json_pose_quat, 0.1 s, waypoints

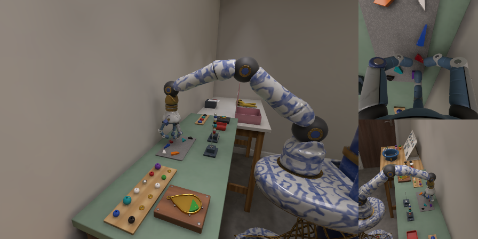R 631 -45 34, 1 0 -100, 87 -49 1, 26, tips 0 -21 132, 18 10 133, -18 10 132. Base. Camera 397 710 405, 24 -92 -32, -97 -25 1
{"arm": {"position": [0.631, -0.045, 0.034], "rotation": [0.003, 0.862, 0.507, 0.002], "gripper": 0.026, "thumb": [0.000, -0.021, 0.132], "index": [0.018, 0.010, 0.133], "middle": [-0.018, 0.010, 0.132]}, "base": [0.000, 0.000, 0.000]}

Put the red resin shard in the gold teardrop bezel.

{"arm": {"position": [0.632, -0.044, 0.025], "rotation": [0.003, 0.863, 0.506, 0.002], "gripper": 0.020, "thumb": [0.000, -0.019, 0.132], "index": [0.015, 0.009, 0.130], "middle": [-0.016, 0.009, 0.131]}, "base": [0.001, 0.001, 0.000]}
